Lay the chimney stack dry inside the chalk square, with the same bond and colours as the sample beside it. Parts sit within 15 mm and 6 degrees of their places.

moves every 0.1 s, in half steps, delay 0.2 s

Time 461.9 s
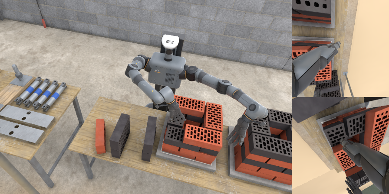C546 R554763447540539417529581552028t558603574i533643596m506653602r478644598e481732544 L621755413414530459470405493028t558397574i533357596m506347601r478356597e644746514

B461503425
R500498500500502500500 B460503422
R500500500r500501498 B460503422
R502498502500500500500 B460503422
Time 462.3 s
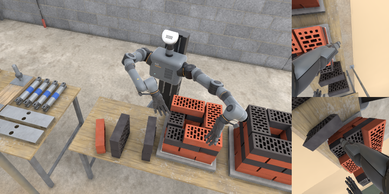C546 R527763465522539411539581545028t558603574i533643596m506653602r478643599e475732579 L585755418407530478469405499028t558397574i533357596m506347601r478356597e627746512

L500500500 B461503424
B463503427
B465503432
B468502438
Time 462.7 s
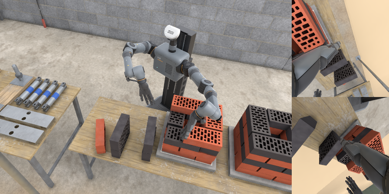C546 R501763493500539408549580534028t558603574i533643596m506653602r478642600e477732616 L546754433405530500470405507028t558397574i533357596m506347601r478356597e609746515

B471502445
L504500499 B475502452
R502502498 B479501459
B484501469
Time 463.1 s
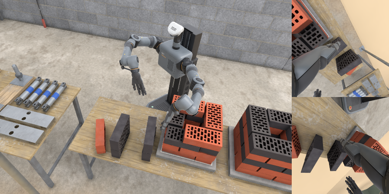C546 R486763518482539410554581524028t558603574i533643596m506653602r478642600e485732642 L519754451406530518472405512028t558397574i533357596m506347601r478356597e597746519

L502502498 B489501478
R501500496 L501502496 B494501487
R501500496 L503502495
L502502498
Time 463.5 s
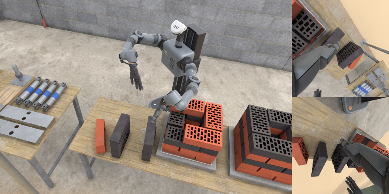C546 R481763531475539411556581519028t558603574i533643596m506653602r478642600e490732652 L509754461408530526473405515028t558397574i533357596m506347601r478356597e593746522

hold
hold
hold
hold
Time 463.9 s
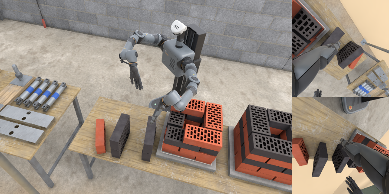C546 R481763530475539412556580519028t558603574i533643596m506653602r478642600e490732651 L509755460408530526473405515028t558397574i533357596m506347601r478356597e593746521

hold
hold
hold
B500500500
